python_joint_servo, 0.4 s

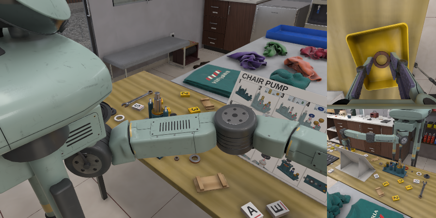R joints 40 100 96 50 79 92 0, 513 -614 26, 0 0 -100, -100 -1 0, 44. Torso joints 578. Base. Camera 52 -452 598, 58 61 -54, 71 -70 -2
arm.servo_j([0.698, 1.742, 1.678, 0.870, 1.371, 1.602, 0.003])
arm.gripper.move(0.044)
torso.move(0.578)
base.move(0.000, 0.000, 0.000)

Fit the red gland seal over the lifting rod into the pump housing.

arm.servo_j([0.697, 1.739, 1.680, 0.873, 1.373, 1.598, 0.001])
arm.gripper.move(0.054)
